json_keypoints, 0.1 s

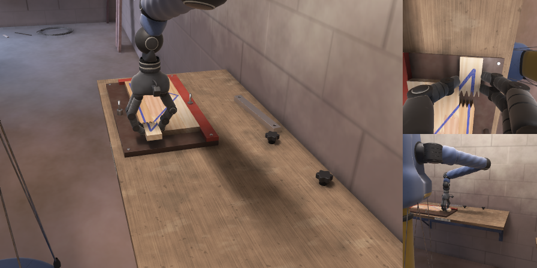R 563 -160 890, -1 1 -100, -99 16 2, 39, tips 0 -31 176, 15 30 177, -15 30 177. Base. Camera 203 -1236 1475, 39 79 -48, 90 -43 2
{"arm": {"points": [565.0, -161.2, 1009.5, 592.3, -164.8, 889.1, 534.3, -155.5, 890.0], "thumb": [0.0, -31.1, 175.5], "index": [15.2, 30.2, 177.3], "middle": [-15.2, 30.0, 177.3]}, "base": [0.0, 0.0, 0.000]}

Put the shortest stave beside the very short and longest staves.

{"arm": {"points": [565.4, -159.3, 1003.3, 585.2, -162.7, 883.0, 541.7, -155.7, 883.7], "thumb": [0.0, -7.0, 167.4], "index": [15.2, 10.3, 171.4], "middle": [-15.2, 10.1, 171.4]}}
